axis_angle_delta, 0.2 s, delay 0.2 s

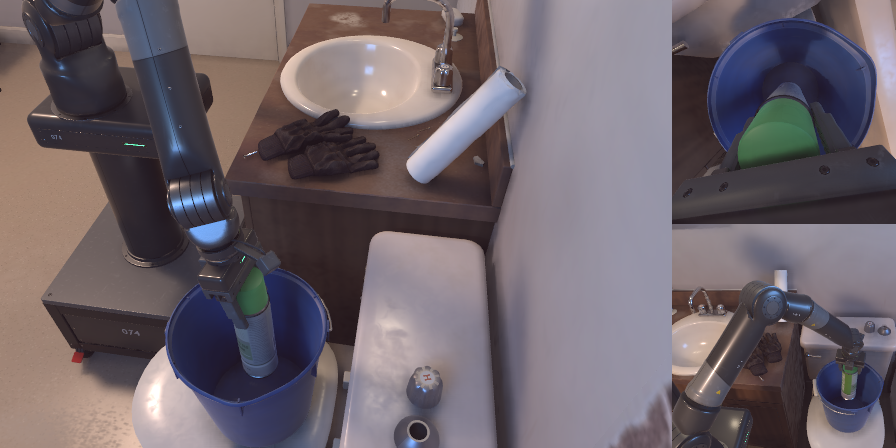R 496 482 332, 3 21 -98, 99 -16 -1, 65. Camera 992 699 1023, -71 -11 -70, -15 99 0

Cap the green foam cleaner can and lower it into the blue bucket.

position: 0.0 -0.1 -9.2; rotation: -0.62 0.79 -0.07 0.1; gripper: 5.8
